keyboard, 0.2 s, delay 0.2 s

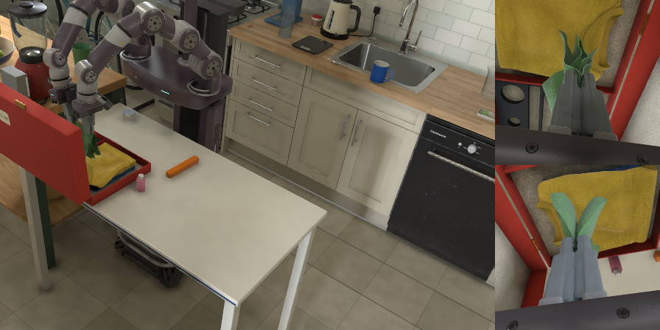R -512 1032 1629, 23 96 -16, 59 -1 80, 4. L -441 1033 1576, -3 100 1, -60 -1 -80, 5. Base. Camera 2048, 7 58 81, 99 -12 0

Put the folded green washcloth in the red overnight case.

R> a14 w5 k1 j2 x4 L> a13 w6 k1 j2 x5
